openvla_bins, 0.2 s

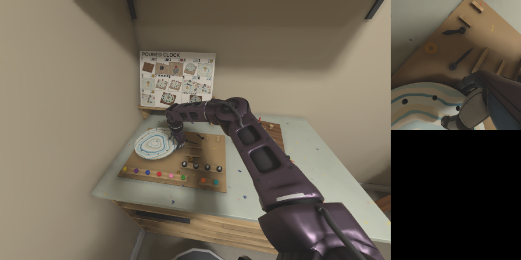R -112 60 683, -60 47 65, 76 58 28, 40, tips 12 13 104, 17 66 106, 3 66 105, -11 66 102, -23 68 92. Base. Head -18 41. Camera 531, 0 -75 -66

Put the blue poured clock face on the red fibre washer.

125 125 126 134 111 145 129 128 128 128 128 128 128 128 128 128 128 128 128 128 128 128 128 128 128 128 128
